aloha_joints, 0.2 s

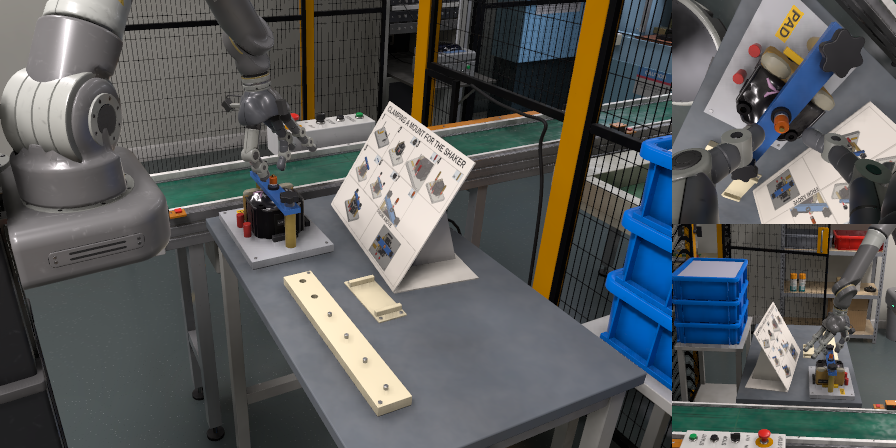R joints -47 35 -7 107 -18 43 7, 489 323 973, 11 -9 -99, 87 48 5, 39, tips 0 -33 176, 30 115 165, 0 29 178, -30 116 164. Torso joints 855. Camera -8 -848 1489, 44 77 -46, 87 -49 1
[-0.815, 0.619, -0.121, 1.863, -0.315, 0.751, 0.116, 0.25, 0.000, -0.033, 0.176, 0.030, 0.115, 0.165, 0.000, 0.029, 0.178, -0.030, 0.116, 0.164, 0.855]

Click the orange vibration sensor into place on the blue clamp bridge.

[-0.731, 0.533, -0.062, 1.843, -0.294, 0.878, -0.039, 0.26, 0.000, -0.032, 0.176, 0.030, 0.123, 0.158, 0.000, 0.030, 0.178, -0.030, 0.123, 0.158, 0.854]
